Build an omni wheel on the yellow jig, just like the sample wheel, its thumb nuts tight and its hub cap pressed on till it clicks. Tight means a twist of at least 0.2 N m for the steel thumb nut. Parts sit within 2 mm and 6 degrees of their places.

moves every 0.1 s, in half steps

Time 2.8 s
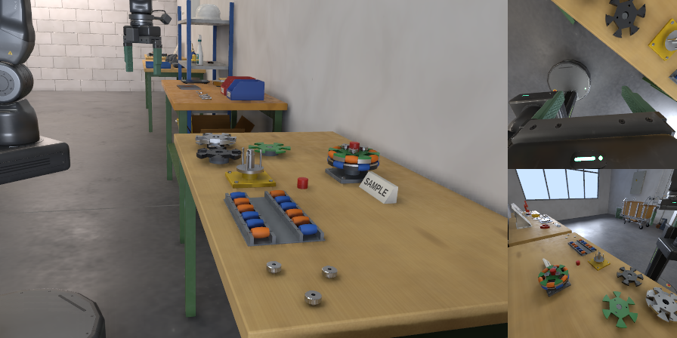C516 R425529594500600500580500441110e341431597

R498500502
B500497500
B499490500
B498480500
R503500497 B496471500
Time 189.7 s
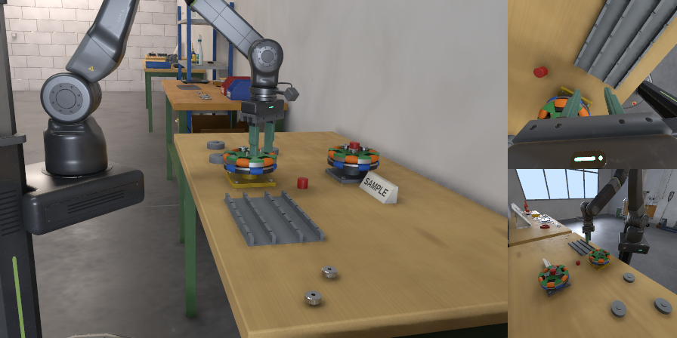C516 R512570522500600500440500420045e450444532

R529510398498448500500
R529510396498448500500
R529512396500448498500
R529514398500446500500
R529514398498446500500
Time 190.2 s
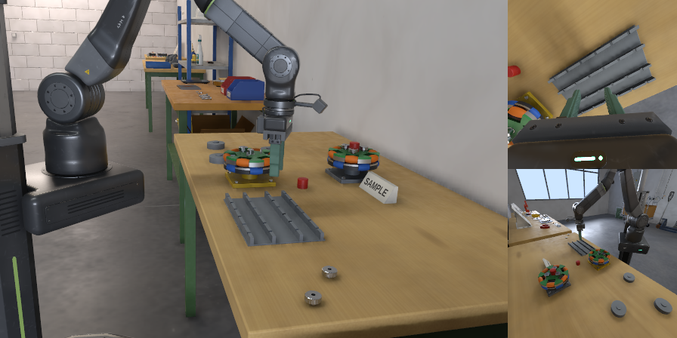C516 R520573493500600501485501401045e459450518

R531514398498448500500
R529514398498448500500
R529516398498448498500
R529518398500448498500
R529520398500448500500
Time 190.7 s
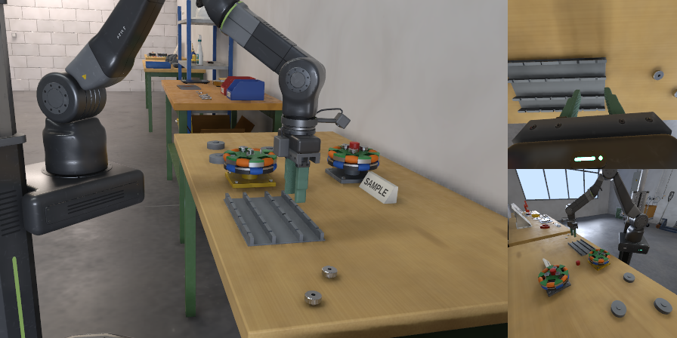C516 R528578465500600501534501406045e468460502

R530520400498450500500
R530522400498452500500
R528524402498452500500
R527526404498454500500
R524528417498460498500
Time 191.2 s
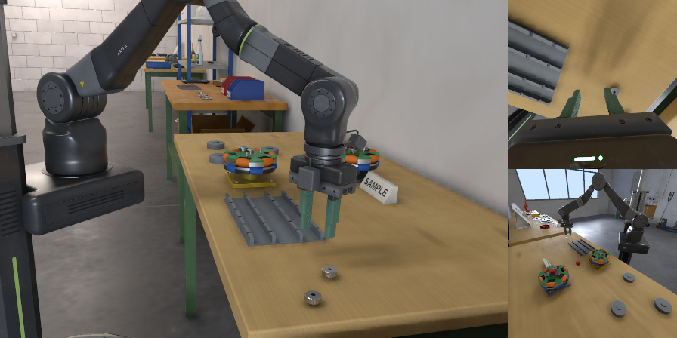C516 R536584437499600500572500431045e476476487

R519528433500468498500
R512524456500478500500
R508522475498486500500
R504512491498492500500
hold
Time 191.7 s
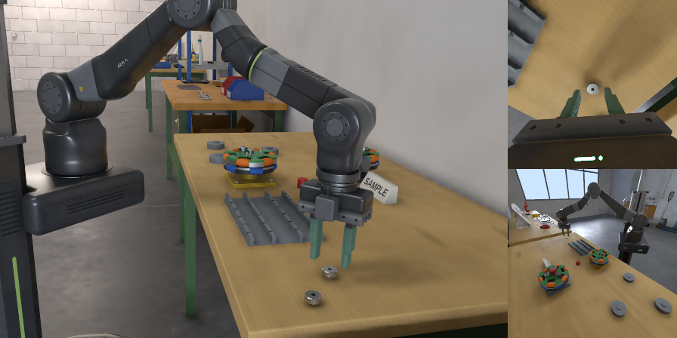C516 R540591426500600500584500446045e479486479

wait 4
R499498504
hold
hold
hold
R500508502
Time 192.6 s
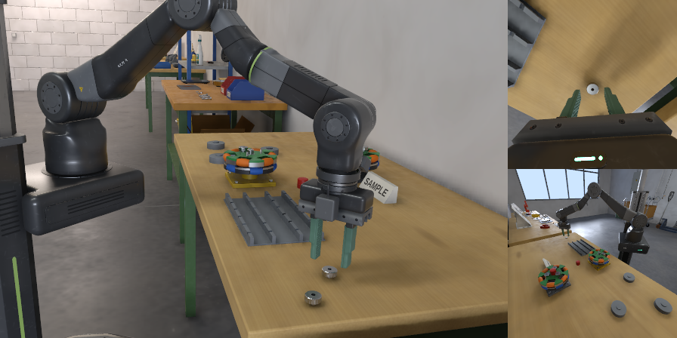C516 R540591426500600500584500446045e479486480

R502516502
R502518502
R500514502
R498510502
R498506502
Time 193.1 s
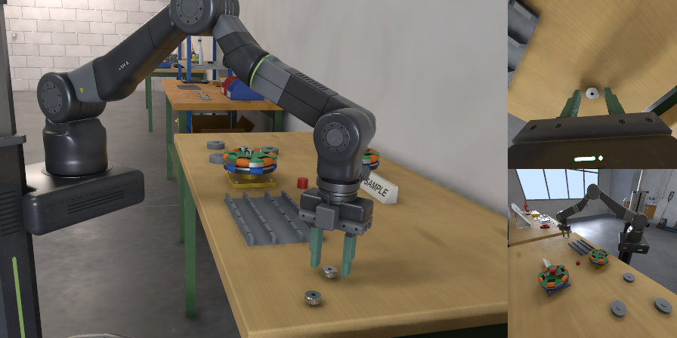C516 R540595426500600500584500446045e481488479

hold
hold
R500498502500500500474
hold
hold
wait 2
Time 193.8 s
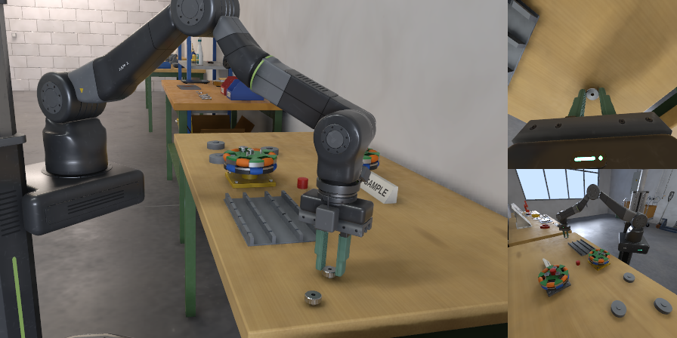C516 R540595426500600500584500446025e481489479

hold
hold
R498498502500500498493
hold
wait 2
R500492502
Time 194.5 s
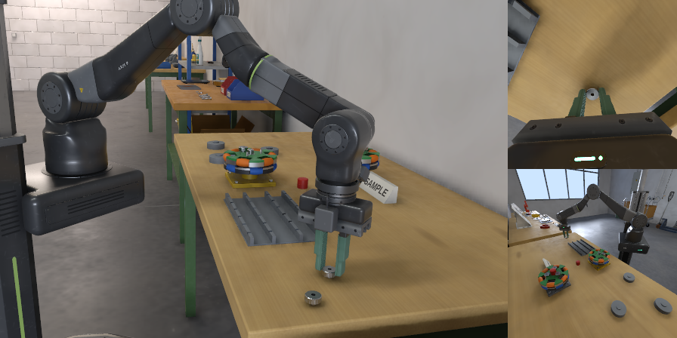C516 R540595426500600500584500446025e480488479

R499484504
R497474514500492500500
R491468531500482500500
R485464558500470500500
R482464582500462502500
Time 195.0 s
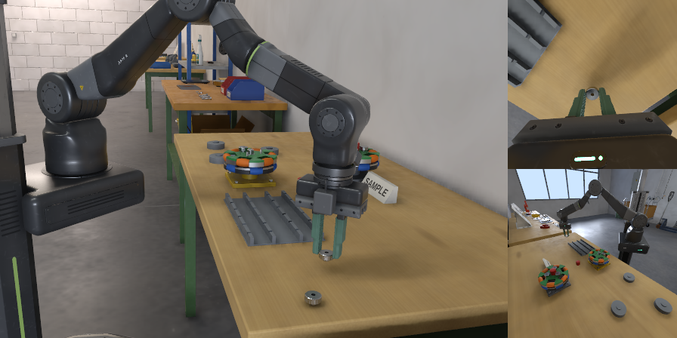C516 R539589433501600500590500457025e478481483

R479464594500456502500
R478468600500452500500
R476470601500450500500
R477472604500450500500
R477476604500450500500
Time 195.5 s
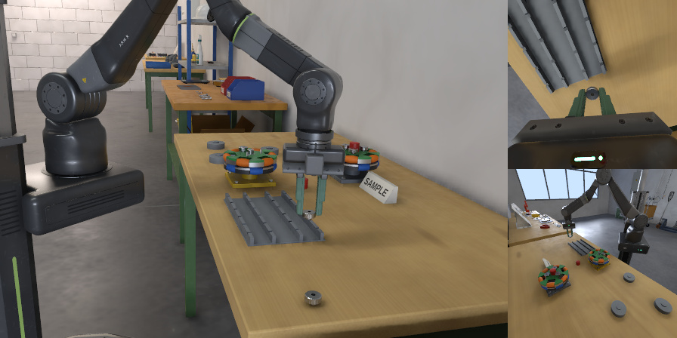C516 R533581459500600499600500501025e472465500

R475478603502448500500
R476478601502448500500
R478478602500448500500
R477480604500446500500
R475480603500446500500
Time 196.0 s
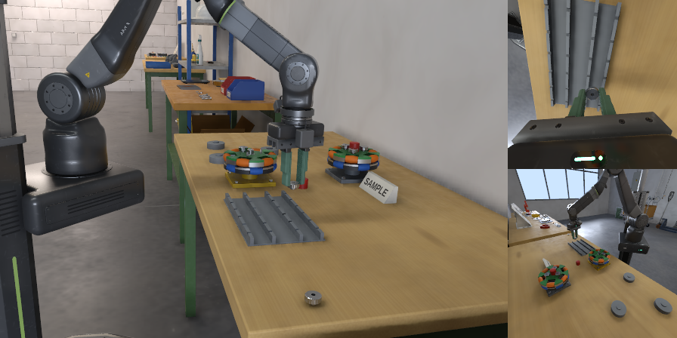C516 R528575488500600499587500549025e464454515

R475482603502446500500
R475482603502446502500
R477484604500448502500
R477484604500448500500
R475486603502448500500
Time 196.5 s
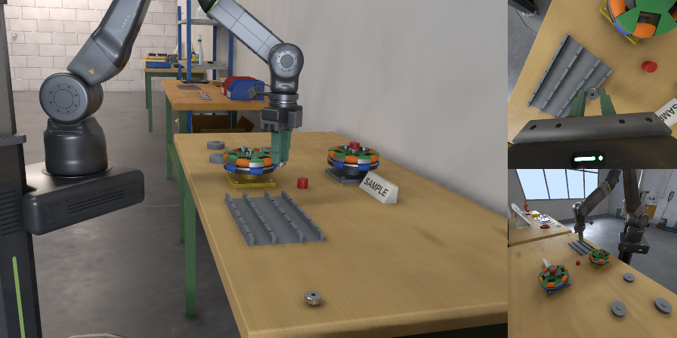C516 R522571516500600499552501585025e456448530

R475488603502448500500
R475488603502450500500
R475490603502450500500
R476492601502452500500
R476496599500456500500
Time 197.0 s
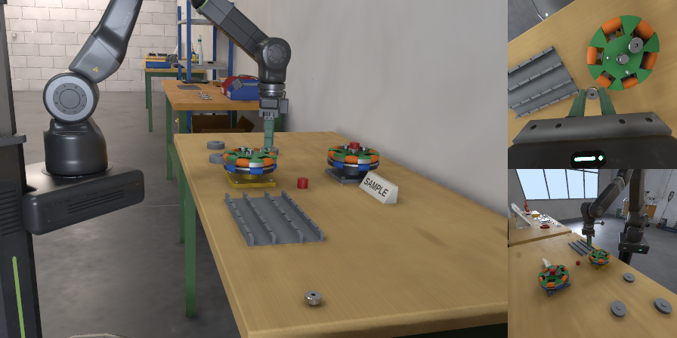C516 R516568544500600500507500600025e450445542

R479502587500462500500
R484508572502468500500
R489512549502476500500
R492514529502486500500
R493508513500494498500
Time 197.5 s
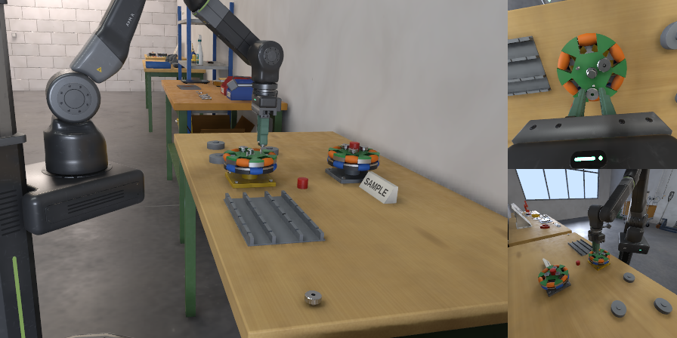C516 R512571561500600500480500598025e449446550

R495502503500498498500
hold
hold
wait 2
R498498498
hold
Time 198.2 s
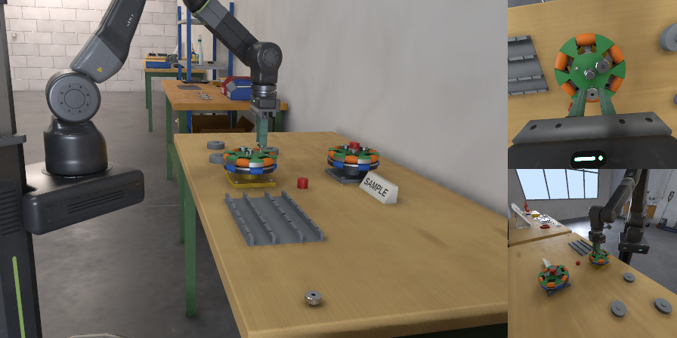C516 R512572562500600500479500598025e449446551

hold
hold
R496502499500498500500
R496506499
R496508499500498500500
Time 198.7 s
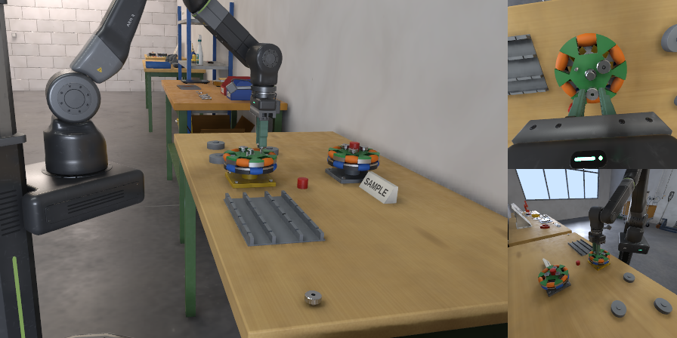C516 R512573561500600500478500598025e449446551

R496508499
R498506500
R498506500
R498504500
R498502500
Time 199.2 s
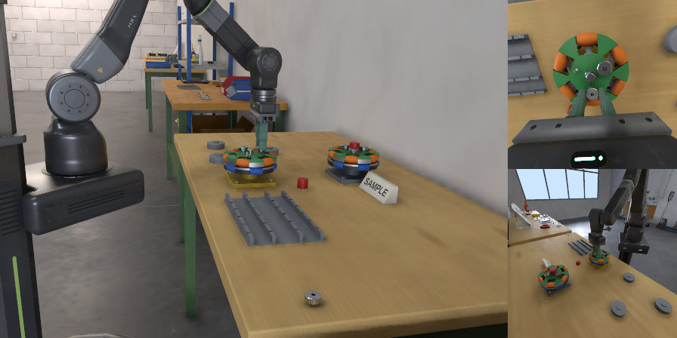C516 R512575561500600500478500598025e451447551

R498500500500500500504
hold
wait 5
R498500500500544498500
R498500500500586498500
R496500499500602500500
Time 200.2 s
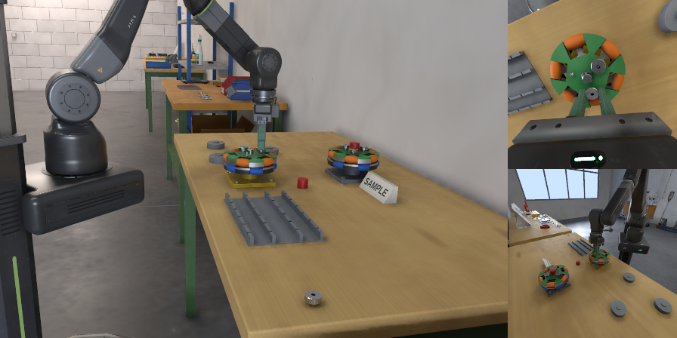C516 R512575561500600500510500600024e451447551

R496498499500604500504
R496498499500604500500
R496498499500604500500
R498498500500604500500
R498498500500602500500
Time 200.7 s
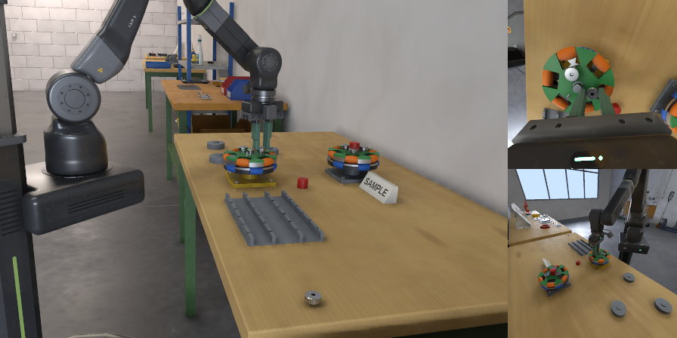C516 R512575561500600500588500548024e451447551

R498498500500602500500
R498498500500604500500
R498498500500604500500
R498498500500604500500
R498498500500604500500
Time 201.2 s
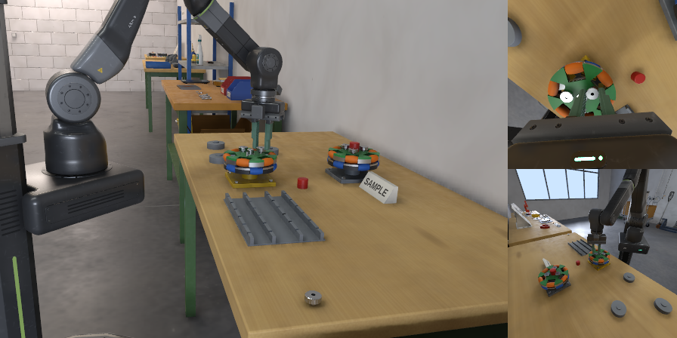C516 R512575561500600500589500454024e451447551

R498498500500604500500
R498498500500604500500
R498498500500604500500
R498498500500602498500
R498498500500602498500
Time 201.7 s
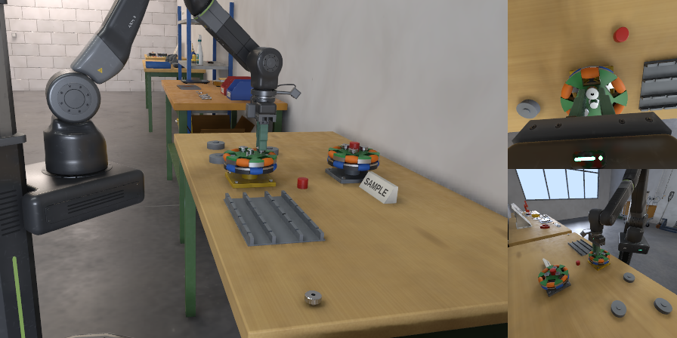C516 R512575561500600500512500401024e451447551

R498498500500604500500
R498498500500604500500
R498498500500604500500
R498498500500604500500
R498498500500604498500
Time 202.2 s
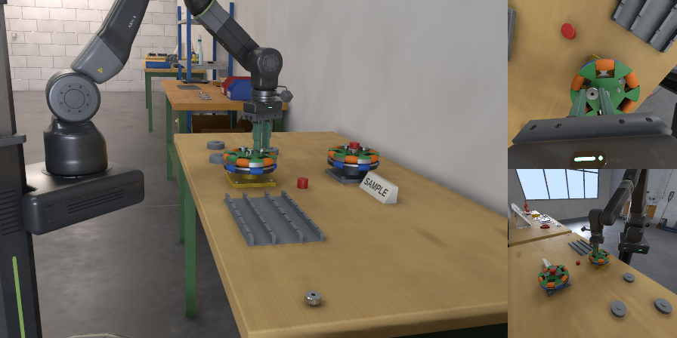C516 R512575561500600500424500435024e451448551

R498498500500604498500
R498498500500604500500
R498498500500604500500
R498498500500604500500
R498498500500602500500
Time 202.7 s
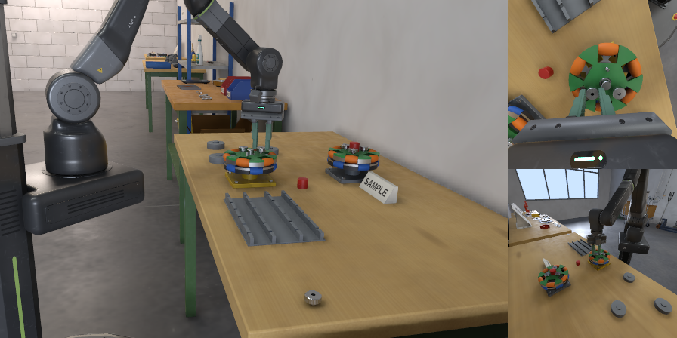C516 R512575561500600500404500527024e451447551

R498498500498602498500
R498498500498598500515
R498498500500562500508
hold
hold
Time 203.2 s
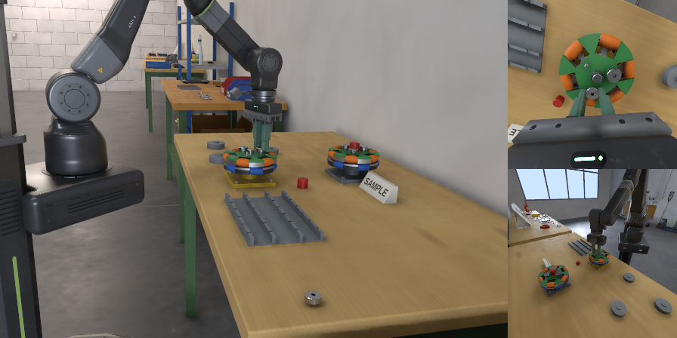C516 R512575561500600500440500580025e451447551

hold
hold
R496498499
hold
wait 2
R498498500500454500500
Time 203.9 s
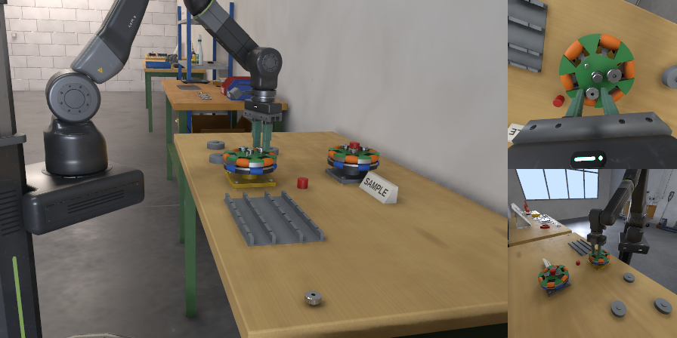C516 R512575561500600500437500577032e451447551

R498498500500408500500
R498498500500392500500
R498498500500390500500
R498498500500388500500
R498500500500388500500
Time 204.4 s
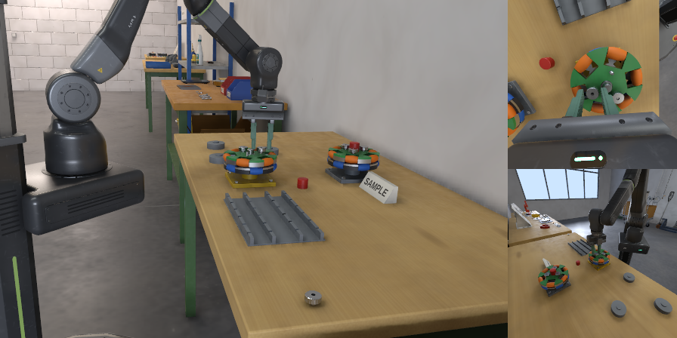C516 R512575561500600500401500486032e451447551

R496500499500390500500
R496498499500390500500
R498498500500388500500
R498498500500388500500
R498498500500390502500
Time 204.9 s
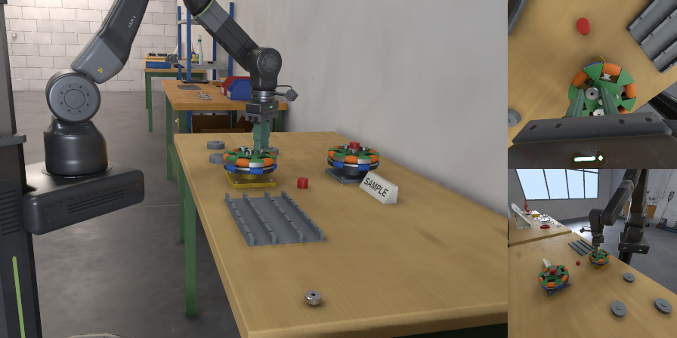C516 R512575561500600500463500407032e451447551

R496498499500390502500
R498498500500390500500
R498498500500390500500
R498498500500388500500
R498500500500388500500
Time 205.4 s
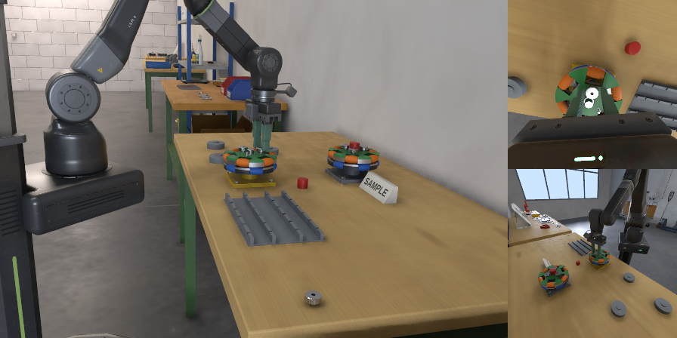C516 R512575561500600500562500421032e451447551

R498498500500390500500
R496498499500390500500
R498498500500388500500
R498498500500388500500
R498498500500390500500
